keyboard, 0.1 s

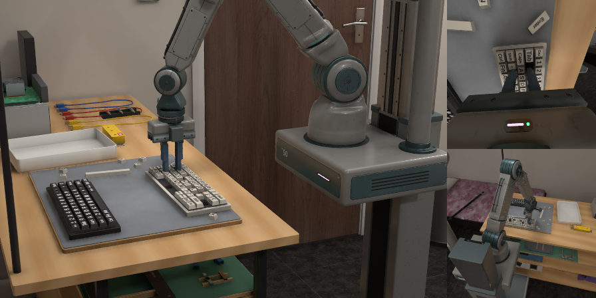R -132 596 1702, -1 100 1, 91 1 41, 23. Base. Camera 646, 0 31 95, 100 0 0

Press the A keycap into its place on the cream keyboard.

> r4 w2
